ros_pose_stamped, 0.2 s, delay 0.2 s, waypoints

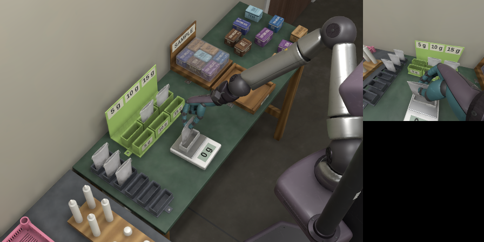R 507 260 156, -25 52 -81, 91 42 -1, 3, tips 14 37 124, 24 54 125, 6 56 125, -10 41 57, -22 41 52. Base. Camera -320 757 1497, 51 -29 -81, -49 -87 0
pose: {position: {x: 0.5069, y: 0.2605, z: 0.1562}, orientation: {x: -0.513, y: -0.802, z: -0.159, w: 0.261}}
gripper: {position: 0.0033}
thumb: {thumb_x: 0.0144, thumb_y: 0.0371, thumb_z: 0.1243}
index: {index_x: 0.0237, index_y: 0.0544, index_z: 0.1254}
middle: {middle_x: 0.0063, middle_y: 0.0562, middle_z: 0.1248}
ring: {ring_x: -0.0103, ring_y: 0.0414, ring_z: 0.0574}
little: {little_x: -0.0217, little_y: 0.0410, little_z: 0.0520}
base: {forward: 0.0000, left: 0.0000, turn_left: 0.000}

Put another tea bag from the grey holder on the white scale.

pose: {position: {x: 0.5151, y: 0.2444, z: 0.1362}, orientation: {x: -0.518, y: -0.799, z: -0.156, w: 0.262}}
gripper: {position: 0.0000}
thumb: {thumb_x: 0.0159, thumb_y: 0.0443, thumb_z: 0.1222}
index: {index_x: 0.0230, index_y: 0.0508, index_z: 0.1249}
middle: {middle_x: 0.0061, middle_y: 0.0534, middle_z: 0.1235}
ring: {ring_x: -0.0105, ring_y: 0.0416, ring_z: 0.0572}
little: {little_x: -0.0213, little_y: 0.0410, little_z: 0.0519}
base: {forward: -0.0009, left: -0.0004, turn_left: 0.000}
